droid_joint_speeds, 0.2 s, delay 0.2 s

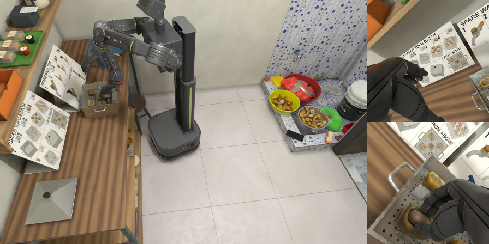R joints 105 -2 -123 101 64 -73 125, 478 58 106, 0 0 -100, 97 -24 0, 20, tips 13 23 105, 20 56 105, 5 56 105, -8 34 53, -18 33 47. L joints 151 39 -122 108 104 -70 62, 487 143 436, 0 0 -100, -100 0 0, 81, tips 13 10 103, 18 -89 104, 3 -90 105, -11 -90 102, -24 -88 86. Torso joints 740. Base. Camera 476 1242 1266, -25 -55 -80, -91 42 0

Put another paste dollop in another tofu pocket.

[0.00, -0.01, 0.00, 0.00, 0.01, -0.01, 0.00, 0.64, -0.001, 0.005, 0.000, 0.000, 0.000, 0.000, 0.000, 0.000, 0.000, 0.000, 0.000, 0.000, -0.002, 0.001, 0.005, 0.00, 0.00, 0.00, 0.00, 0.00, 0.00, 0.00, 0.00, 0.000, 0.000, 0.000, 0.000, 0.000, 0.000, 0.000, 0.000, 0.000, 0.000, 0.000, 0.000, 0.000, 0.000, 0.000, 0.000, 0.000, 0.000, 0.00]
